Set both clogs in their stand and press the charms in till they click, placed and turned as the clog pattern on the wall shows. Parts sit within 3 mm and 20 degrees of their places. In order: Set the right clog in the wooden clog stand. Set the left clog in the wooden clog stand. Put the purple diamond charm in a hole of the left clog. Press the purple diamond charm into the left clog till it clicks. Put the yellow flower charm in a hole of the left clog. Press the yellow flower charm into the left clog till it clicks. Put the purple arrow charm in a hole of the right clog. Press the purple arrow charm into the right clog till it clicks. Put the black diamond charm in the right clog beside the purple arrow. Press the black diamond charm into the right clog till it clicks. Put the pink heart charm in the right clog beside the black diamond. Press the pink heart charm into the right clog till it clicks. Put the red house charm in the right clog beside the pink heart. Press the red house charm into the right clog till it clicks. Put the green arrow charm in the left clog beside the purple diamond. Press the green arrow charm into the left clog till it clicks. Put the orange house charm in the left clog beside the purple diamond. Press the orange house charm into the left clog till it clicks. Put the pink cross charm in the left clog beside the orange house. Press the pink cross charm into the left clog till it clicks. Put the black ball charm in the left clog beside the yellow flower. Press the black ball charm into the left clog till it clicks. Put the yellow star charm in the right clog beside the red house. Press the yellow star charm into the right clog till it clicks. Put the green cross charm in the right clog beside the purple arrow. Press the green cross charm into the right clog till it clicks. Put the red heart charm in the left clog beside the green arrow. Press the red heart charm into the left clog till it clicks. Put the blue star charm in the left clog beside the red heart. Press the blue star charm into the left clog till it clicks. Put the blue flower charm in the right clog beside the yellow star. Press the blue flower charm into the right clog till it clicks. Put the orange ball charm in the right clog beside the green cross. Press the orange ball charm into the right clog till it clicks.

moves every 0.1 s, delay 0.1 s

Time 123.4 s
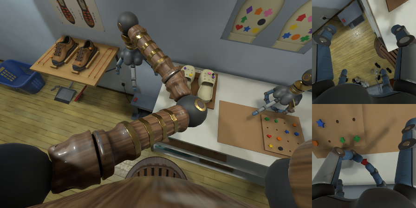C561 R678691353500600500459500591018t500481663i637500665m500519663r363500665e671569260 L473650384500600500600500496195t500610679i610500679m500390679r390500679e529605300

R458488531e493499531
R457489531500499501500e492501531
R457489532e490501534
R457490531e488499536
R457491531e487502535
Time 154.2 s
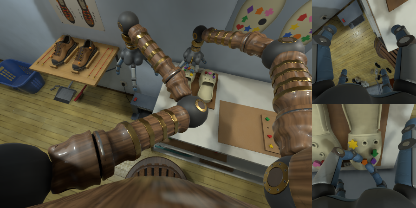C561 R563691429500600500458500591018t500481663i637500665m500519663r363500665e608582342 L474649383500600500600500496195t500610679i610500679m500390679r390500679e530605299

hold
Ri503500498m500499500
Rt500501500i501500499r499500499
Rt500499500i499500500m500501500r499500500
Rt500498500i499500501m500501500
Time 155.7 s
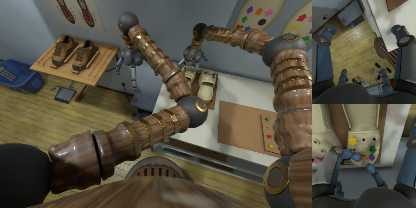C561 R562688431500600501458500591026t500477663i645500658m500523663r356500659e607580342 L474650383500600500600500496195t500610679i610500679m500390679r390500679e530605299

R494502508
R497504503
R500506499
R501508497
R500510496
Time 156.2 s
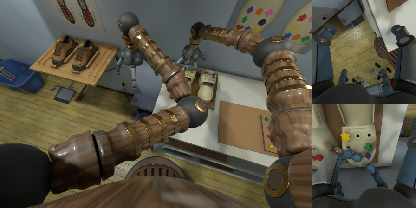C561 R560690434500600499458500591025t500479661i645500658m500523663r355500658e601583344 L474650383500600500600500496195t500610679i610500679m500390679r390500679e530605299

R500510497t500497503
R500510498t500495505
Rt500494507
Rt500493508
Rt500492509
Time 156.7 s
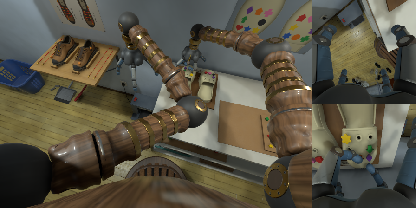C561 R561691434500600499458501591022t500481657i645500658m500523663r355500658e601584345 L474650384500600500600500496195t500610679i610500679m500390679r390500679e530605300

Rt500491510
R499506499t500487511m500503500
R499497498t500486511
R501488496t500485511e507491499
R508480490t500487509e518484495
R516475482t500493504
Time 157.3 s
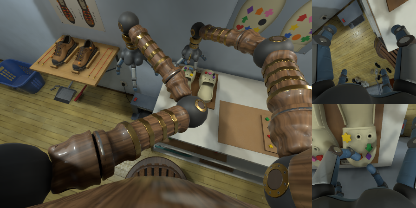C561 R561689433500600499458501591035t500471666i645500658m500525663r355500658e602581344 L474650383500600500600500496195t500610679i610500679m500390679r390500679e530605299

R525479471t500505496
R534488463t500509493
R538496460500499500500e544491474
R539500460t500504497e541491472
R538501460e538494471
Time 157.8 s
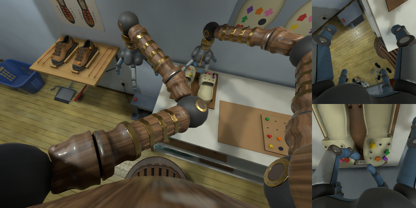C561 R576681418501600501458499591033t500473664i645500658m500526663r355500658e625572333 L474649383500600500600500496195t500610679i610500679m500390679r390500679e530605299

R539500460e537496468
R539500459e534496468
R539499459e533495465
R538500460e529496466
R538500460499499500500e527497465
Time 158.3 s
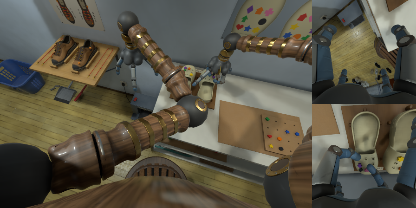C561 R597681396500600501457499590032t500474663i645500658m500526663r355500658e646567314 L474649383500600500600500496195t500610679i610500679m500390679r390500679e530605299

R538501460e525497464
R538502460e524495462
R539501461e521495463
R538501460e520495461
R538502460e518496460
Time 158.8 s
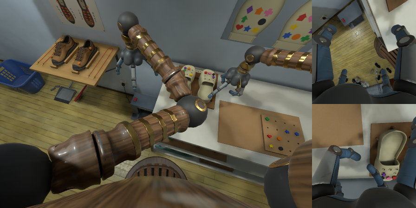C561 R618683375500600501457499590032t500474663i645500658m500526663r355500658e661563292 L474650384500600500600500496195t500610679i610500679m500390679r390500679e529605300

R538504460499499500500e516499459
R538504460e513498462
R538505460e511499462
R538506461e510498460
R538507460e508498461
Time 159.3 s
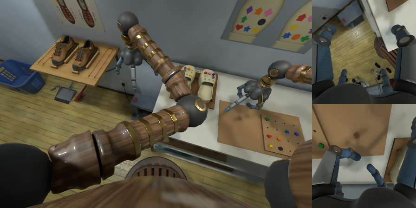C561 R640685354500600500455500590032t500474663i645500658m500526663r355500658e669560269 L474649384500600500600500496195t500610679i610500679m500390679r390500679e529605300

R538506460e506500462
R538507461e505501462
R538508461e503501465 Le500500500
R538507461e502502467
R537508460500499500500e500503467 Le500503501
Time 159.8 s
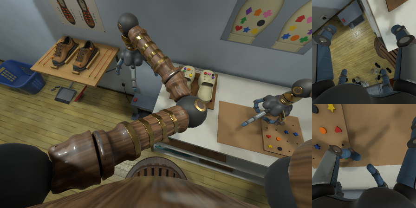C561 R661691333500600500456500590032t500474663i645500658m500526663r355500658e672560247 L474650384500600500600500496195t500610679i610500679m500390679r390500679e529605300

R539506460e499501468
R537509460e498505470
R538506461e498504472
R538507461e497506474
R538507460e497508476
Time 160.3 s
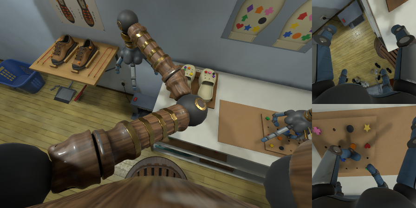C561 R682694312500600500454500589032t500474663i645500658m500526663r355500658e671560229 L473649384500600500600500496195t500610679i610500679m500390679r390500679e529605301

R537508460e497509477
R537506461500499499500
R536509462
R533509465e497510488
R524510474e499507497
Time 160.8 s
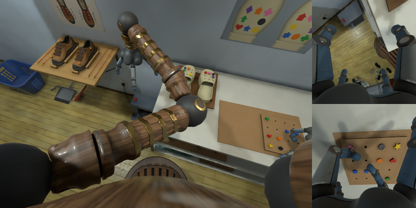C561 R703699291500600500454500589032t500474663i645500658m500526663r355500658e669564215 L473649384500600500600500496195t500610679i610500679m500390679r390500679e529605301

R514510485
R506506493
hold
R499499499
hold
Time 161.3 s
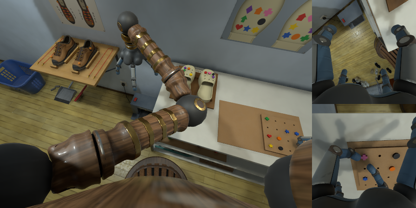C561 R711704283500600500454500589032t500474663i645500658m500526663r355500658e668567213 L473649384500600500600500496195t500610679i610500679m500390679r390500679e529605301

hold
hold
R499504499
R499509499500501500500
R498511499
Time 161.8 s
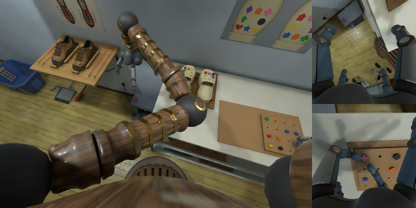C561 R711705283500600500454500589032t500474663i645500658m500526663r355500658e668567213 L473649384500600500600500496195t500610679i610500679m500390679r390500679e529605301

R498509499
R499507499
R499504499
R499502500
hold
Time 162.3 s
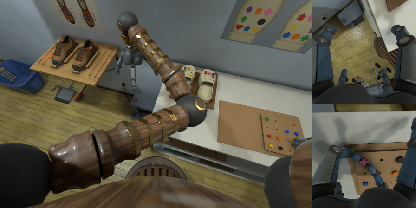C561 R710710283500600500454500589032t500474663i645500658m500526663r355500658e668571214 L473649384500600500600500496195t500610679i610500679m500390679r390500679e529605301

hold
R499498499
Rt500503500m500498500
Rt500505500m500495500
Rt500505500
Rt500505500m500495500
Rt500505500m500495500
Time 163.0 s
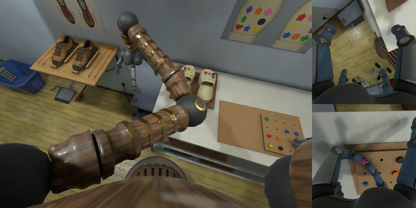C561 R710710283500600500454500589023t500479663i645500658m500522663r355500658e668572214 L473649384500600500600500496195t500610679i610500679m500390679r390500679e529605301

Rt500505500m500495500
Rt500501499m500499499
Ri497500503m500498498r503500503
Ri496500503r506500505
R499495499i495500504e501498503
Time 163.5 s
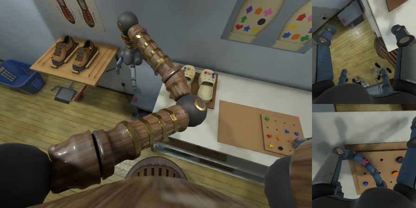C561 R710710283500600500455500589019t500481663i644500659m500520663r355500659e668572214 L473649384500600500600500496195t500610679i610500679m500390679r390500679e529605301

R499490499i495500504r503500502e501495502
R499486500r503500502e501491502
R496484502e501490502
R488479510i497500502r503500502
R480475519
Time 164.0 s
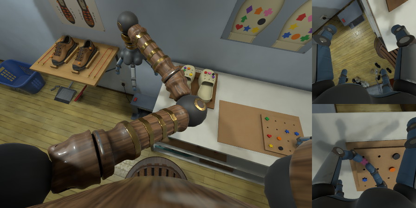C561 R709704284500600500455500589019t500481663i639500663m500520663r362500664e669567214 L473649384500600500600500496195t500610679i610500679m500390679r390500679e529605301

R470478529
R464484535
R461489538e505491526
R461490538500501500500
R460491538
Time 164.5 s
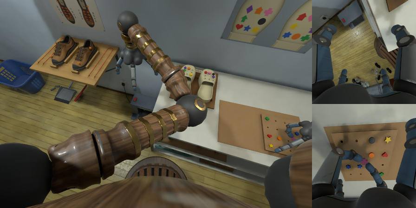C561 R692694302501600500455500589019t500481663i636500665m500520663r364500665e670558222 L473649384500600500600500496195t500610679i610500679m500390679r390500679e529604301

R461491538
R460491537e503498532
R460491537500500501500e502498536
R460491538
R460491538
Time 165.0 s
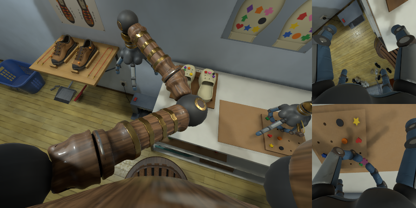C561 R671689323501600500456501590019t500481663i636500665m500520663r364500665e672554238 L474648384500600500600500496195t500610679i610500679m500390679r390500679e529604301

R461491538
R461492537e498503540
R461491538e496502541
R461491538e494504541
R459493538e492507542
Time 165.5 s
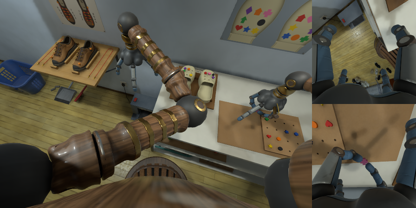C561 R650687344500600500456500590019t500481663i636500665m500520663r364500665e671556258 L474650384500600500600500496195t500610679i610500679m500390679r390500679e529605300

R460491539501501500500e490505543
R461493537
R460494537
R460494538e484510543
R461495538e481509545
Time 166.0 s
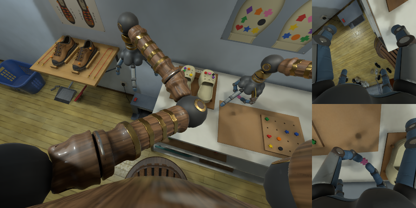C561 R629683365500600500457500590019t500481663i636500665m500520663r364500665e666559280 L474650384500600500600500496195t500610679i610500679m500390679r390500679e529605300

R460496539e479509544
R460497538e476510545
R460499538e474511543
R460498538e473512540
R460498537501501500500e471512539
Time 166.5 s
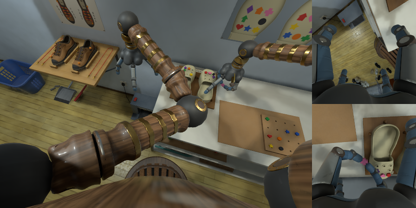C561 R608682387500600500457500590019t500481663i636500665m500520663r364500665e654562304 L474649384500600500600500496195t500610679i610500679m500390679r390500679e529605300

R461498538e468513539
R460499538e466513537
R460499538e463512536
R460499538e459513537
R460499538e457514535
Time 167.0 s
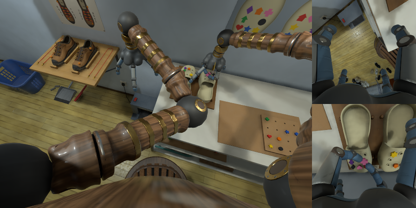C561 R587683408500600500458500591019t500481663i636500665m500520663r364500665e637568324 L474650383500600500600500496195t500610679i610500679m500390679r390500679e530605299

R462499536e457513531
R465500533e457514528
R473503524e465512520
R483506515501501500500
R493504506
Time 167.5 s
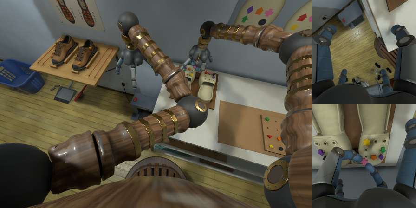C561 R570684425500600499458501591019t500481663i636500665m500520663r364500665e616574339 L474650383500600500600500496195t500610679i610500679m500390679r390500679e530605299

hold
hold
hold
R500503500
R500508501
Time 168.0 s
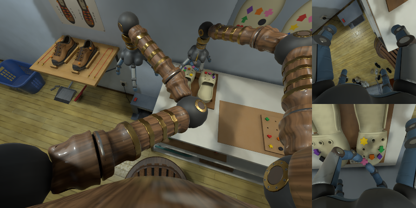C561 R569685427500600500458500591019t500481663i636500665m500520663r364500665e613575340 L474650383500600500600500496195t500610679i610500679m500390679r390500679e530605299

R500510500
R500509499
R500506498
R499504498
R499503499
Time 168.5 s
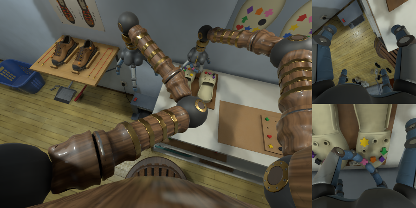C561 R569690427500600500458500591019t500481663i636500665m500520663r364500665e612579340 L474650383500600500600500496195t500610679i610500679m500390679r390500679e530605299

R499503499
hold
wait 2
Rm500499499
Rt500499500m500499500
Rm500501500
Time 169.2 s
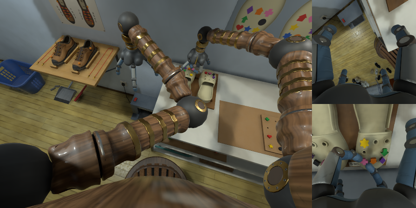C561 R569691427500600500458500591020t500481663i636500665m500520663r364500665e612580340 L474650383500600500600500496195t500610679i610500679m500390679r390500679e530605299

Rt500498500m500502500
Rt500497500m500503500
Rt500497500m500503500
Ri505500497m500502500r495500496
Ri507500495r493500495
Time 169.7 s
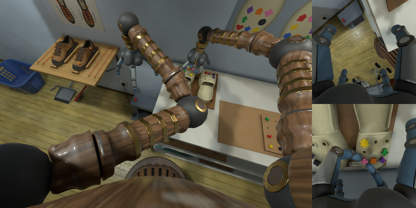C561 R569691427500600500458500591026t500477663i636500665m500523663r364500665e612580340 L474650383500600500600500496195t500610679i610500679m500390679r390500679e530605299

R498496499i507500495r492500494
R498492499i504500496
R500491495i503500497r497500498
R503493489
R505497487e507496498
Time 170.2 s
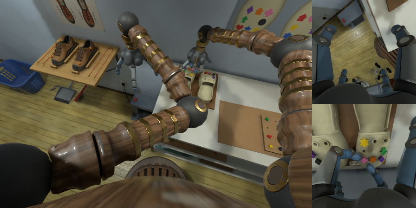C561 R569689426500600500458500591027t500477663i644500659m500523663r355500658e613578339 L474650383500600500600500496195t500610679i610500679m500390679r390500679e530605299

R504500488e505498498
R501502492r498500498
R500505497
R499508500
R498509501
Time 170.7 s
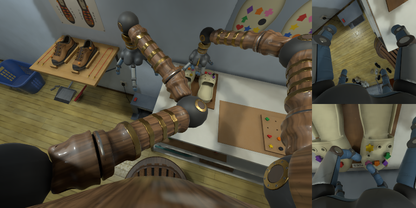C561 R571690422500600500458500591027t500477663i645500658m500523663r356500659e617577338 L474649383500600500600500496195t500610679i610500679m500390679r390500679e530605299

R498509500
R499509499m500504505
R499509499m500506507
R499508498499500499500m500507509
Rm499509510
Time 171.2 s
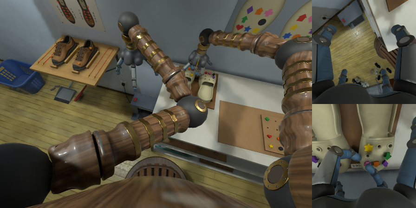C561 R571692424499600501458499591022t500477663i645500658m500518657r356500659e616579339 L474650384500600500600500496195t500610679i610500679m500390679r390500679e530605300

Rm499511511
Rm499512512
R500501497t500498500m499516513
R500491497m499517514
R503483494m499518512
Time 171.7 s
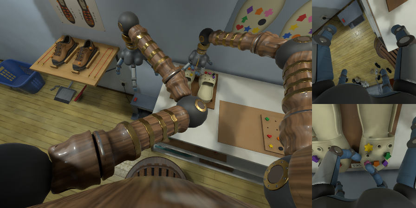C561 R571691424500600501458499591025t500476663i645500658m500520661r356500659e616578339 L474650384500600500600500496195t500610679i610500679m500390679r390500679e530605300

R509476487m499515508e513483495
R518477476m500500499e525481486
R527484465m501492494e534485478
R533492458m501490493e538491472
R535498457m500493495e537492469
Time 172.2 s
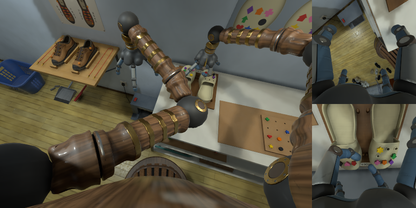C561 R581682412501600501458499591036t500475663i645500658m500531667r356500659e629569331 L474649383500600500600500496195t500610679i610500679m500390679r390500679e530605299

R536500458m500496497e533493470
R535500457e533494466
R535500457m500499499e531494465
R535500457e529493464
R535501457e527496463
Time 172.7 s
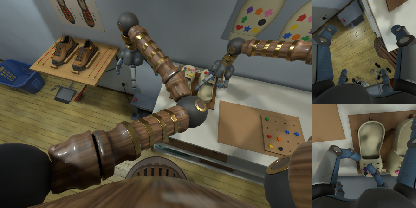C561 R602682386500600501458499591031t500475663i645500658m500525663r356500659e652562308 L474649383500600500600500496195t500610679i610500679m500390679r390500679e530605299

R536501457e524495463
R535501457e522493462
R534502457
R535503457
R535504458e516495461
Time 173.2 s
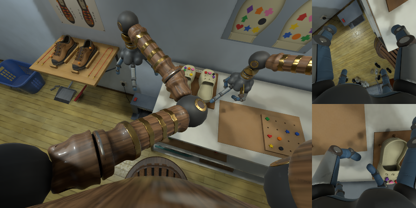C561 R620683366500600501458499591031t500475663i645500658m500525663r356500659e662558289 L474649384500600500600500496195t500610679i610500679m500390679r390500679e529605300

R535506458
R535506458
R534508457
R534508458e508498462
R534509458e506498463
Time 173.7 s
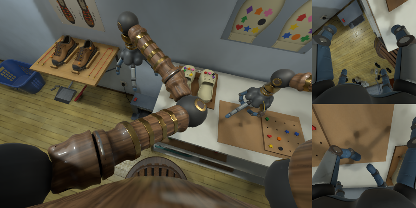C561 R639687343500600500458500591031t500475663i645500658m500525663r356500659e670557265 L474650384500600500600500496195t500610679i610500679m500390679r390500679e529605300

R535509458e505500461
R534509458e503501463
R534509458e502498463
R534509458e501499464
R535509458e499501466
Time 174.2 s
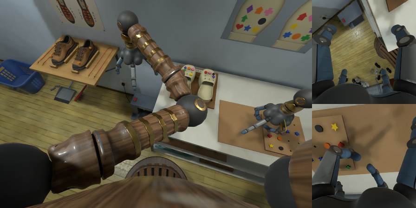C561 R658693321500600500458500591031t500475663i645500658m500525663r356500659e672555244 L474649384500600500600500496195t500610679i610500679m500390679r390500679e529605300

R534511457e498503468
R534509458
R534508459
R532512460
R526511468
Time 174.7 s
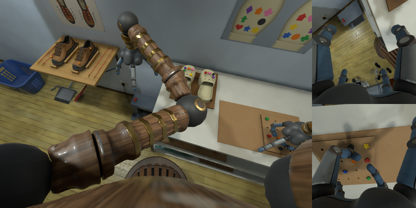C561 R677699298500600500458500591031t500475663i645500658m500525663r356500659e671555224 L474649384500600500600500496195t500610679i610500679m500390679r390500679e529605301

R517512478e499509493
R508509489
R502503496
hold
hold
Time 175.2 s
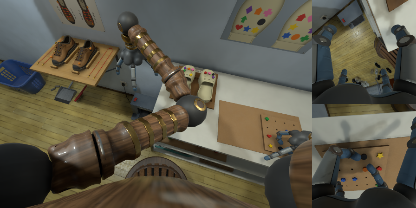C561 R684704290500600500458500591031t500475663i645500658m500525663r356500659e670558218 L473650384500600500600500496195t500610679i610500679m500390679r390500679e529605301

hold
R499505499
R499510498
R499512498
R499510499
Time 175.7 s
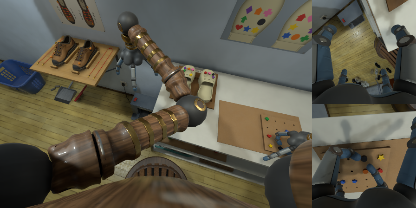C561 R684707290500600500458500591031t500475663i645500658m500525663r356500659e670560218 L474650384500600500600500496195t500610679i610500679m500390679r390500679e529605301

R499507499
R499504499
hold
R499500500
hold
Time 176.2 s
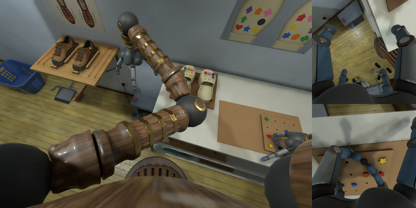C561 R684710290500600500458500591031t500475663i645500658m500525663r356500659e670564219 L473650384500600500600500496195t500610679i610500679m500390679r390500679e529605301

hold
Rt500503500m500497500r498500498
Rt500505500m500495500
Rt500505500
Rt500505500m500495500
Rt500505500m500495500
Rt500505500m500495500
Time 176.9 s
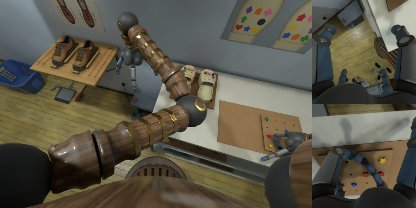C561 R684710290500600500458500591020t500481663i645500658m500520663r357500660e670564219 L474650384500600500600500496195t500610679i610500679m500390679r390500679e529605301

R498499499t500501499i499500501m500498498r498500498
Ri496500503r501500500
R499499499i496500504r501500501
R500495499i495500504
R499490499i496500504r499500499
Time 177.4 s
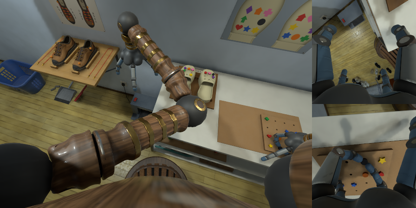C561 R684710290500600500458500591019t500481663i643500660m500519663r360500663e670564219 L473650384500600500600500496195t500610679i610500679m500390679r390500679e529605301

R498487499i495500504
R497484501
R490479510500497500500r502500501e501485507
R481475520500494500500e502481515
R471477530500492500500r503500503
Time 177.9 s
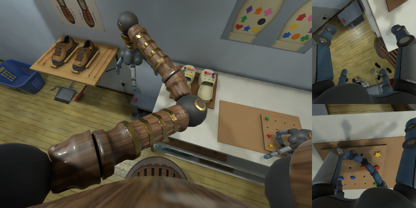C561 R680699295500600500454500589019t500481663i637500665m500519662r361500663e670554221 L473648384500600500600500496195t500610679i610500679m500390679r390500679e529604301

R466482536500490500500
R463487538499489501500
R463489539500489501500m500499500r500500499e504499539
R463490539500489500500r497500498
R462490538500489500500r498500498
